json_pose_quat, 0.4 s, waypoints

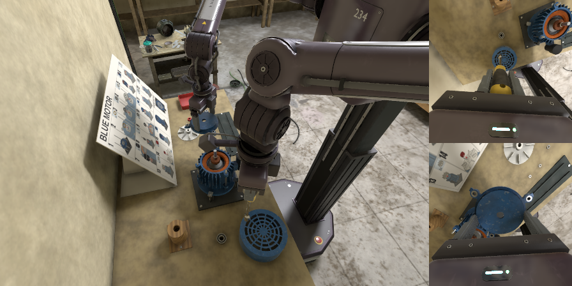R 473 -157 238, 0 0 -100, -71 -71 0, 96. L 448 246 386, -1 -1 -100, -42 -91 1, 33. Base. Camera 570 475 821, -13 -65 -75, -97 23 -3
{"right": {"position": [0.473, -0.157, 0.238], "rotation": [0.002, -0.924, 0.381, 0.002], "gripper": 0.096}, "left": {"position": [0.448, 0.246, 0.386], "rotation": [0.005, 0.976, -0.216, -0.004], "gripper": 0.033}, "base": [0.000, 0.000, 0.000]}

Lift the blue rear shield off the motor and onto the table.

{"right": {"position": [0.474, -0.175, 0.196], "rotation": [0.001, -0.924, 0.382, 0.001], "gripper": 0.086}, "left": {"position": [0.447, 0.246, 0.387], "gripper": 0.000}}
